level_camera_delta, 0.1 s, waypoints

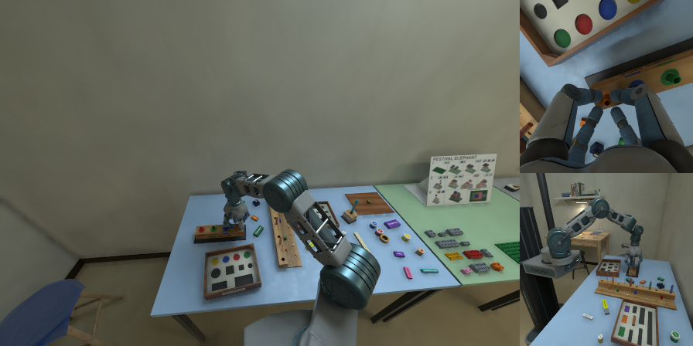R -111 730 527, 0 100 0, -49 0 87, 27, tips 0 -22 157, 22 0 157, 0 24 157, -22 0 157. Base. Camera 1568, 0 61 79, 100 0 0

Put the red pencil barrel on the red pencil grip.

R520470503500500500498t500500500i500500500m500498500r500500500 B500500500
